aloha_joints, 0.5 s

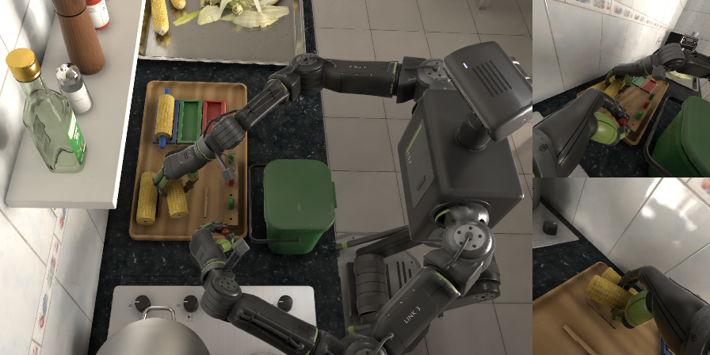R joints 78 15 -76 69 46 -56 44, 674 -4 74, 18 10 -98, 94 27 20, 39, tips 15 23 124, 23 77 125, 7 77 125, -10 40 58, -21 40 53. L joints 72 46 -63 74 124 -65 -1, 543 140 143, -41 -64 -65, -83 56 -3, 8, tips 15 -34 124, 23 -55 125, 6 -59 125, -10 -43 56, -22 -42 51. Torso joints 434. Base. Camera 520 642 1227, -6 -51 -86, -100 -1 7
[1.250, 0.795, -1.102, 1.299, 2.167, -1.133, -0.012, 0.08, 0.015, -0.034, 0.124, 0.023, -0.055, 0.125, 0.006, -0.059, 0.125, -0.010, -0.043, 0.056, -0.022, -0.042, 0.051, 1.360, 0.268, -1.326, 1.207, 0.802, -0.970, 0.769, 0.41, 0.015, 0.023, 0.124, 0.023, 0.077, 0.125, 0.007, 0.077, 0.125, -0.010, 0.040, 0.058, -0.021, 0.040, 0.053, 0.434, 0.000, 0.000, 0.000]

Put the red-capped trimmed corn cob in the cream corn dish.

[1.271, 0.802, -1.141, 1.299, 2.194, -1.118, -0.024, 0.00, 0.015, -0.050, 0.118, 0.022, -0.048, 0.123, 0.006, -0.048, 0.120, -0.010, -0.043, 0.056, -0.021, -0.042, 0.051, 1.446, 0.315, -1.387, 1.257, 0.989, -0.937, 0.356, 0.25, 0.017, 0.055, 0.113, 0.022, 0.062, 0.122, 0.006, 0.061, 0.121, -0.010, 0.042, 0.056, -0.021, 0.041, 0.052, 0.434, 0.000, 0.000, 0.000]
